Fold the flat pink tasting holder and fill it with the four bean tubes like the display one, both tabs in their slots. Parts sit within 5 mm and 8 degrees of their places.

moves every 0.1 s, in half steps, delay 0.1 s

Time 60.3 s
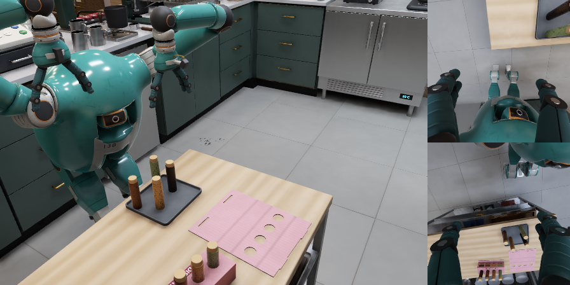C531 R399589460500600500564499577126t500425646i512574647m488574647e328551451 L462610506500600499436499423126t500575645i512426647m488426647e504565568

hold
B502499504
B506496514
B511492528
B516488541
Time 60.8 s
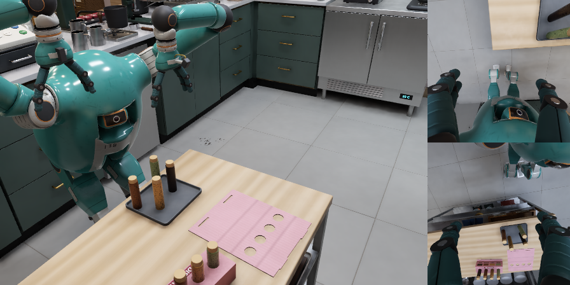C531 R403589459500600500560500580126t500425646i512574647m488574647e333551446 L465610507500600499439499421126t500575645i512426647m488426647e504565570

B521484553
B526482562
B529481569
B530480572
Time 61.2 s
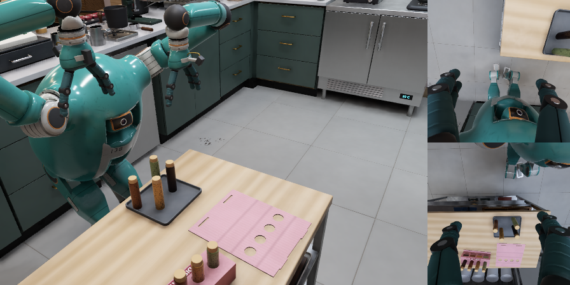C531 R424589451500600500545499589126t500425646i512574647m488574647e357551426 L475610510500600499454499411126t500575645i512426647m488426647e502565580

B530479573
B529480571
B527482566
B524484559
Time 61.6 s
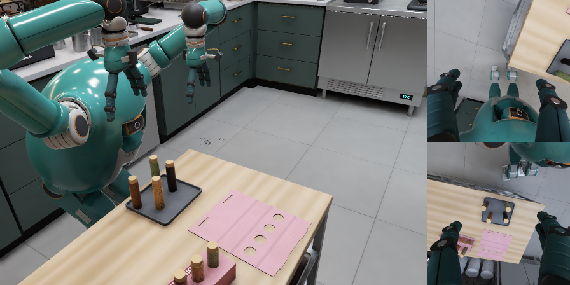C531 R449589448500600501524499597126t500425646i512574647m488574647e389551409 L487610517500600499475499403126t500575645i512426647m488426647e498565590

B520486550
B515489538
B510492525
B504497512
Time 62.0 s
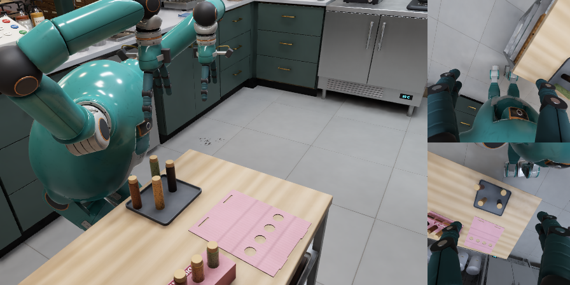C531 R464589449500600501512499599126t500425646i512574647m488574647e409551403 L493610522500600499487499401126t500575645i512426647m488426647e495565596

hold
hold
hold
hold
